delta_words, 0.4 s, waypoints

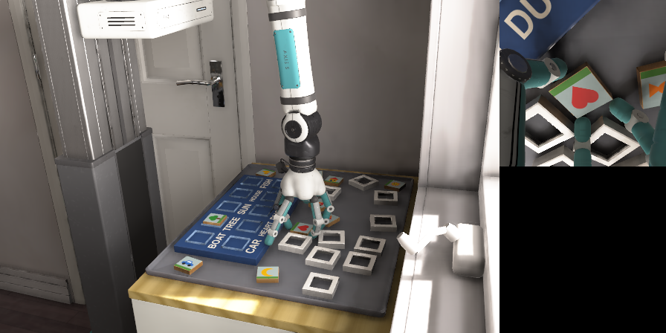R 92 591 1070, 0 100 0, 89 0 -46, 57, tips 0 -37 147, 111 -36 131, 22 29 146, -21 29 146, -112 -36 129. Camera 612, -2 37 93, 100 6 0

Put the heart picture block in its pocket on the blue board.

R down 2 away 1 close 9t500506499i502500498m497497500r503497500l499500500
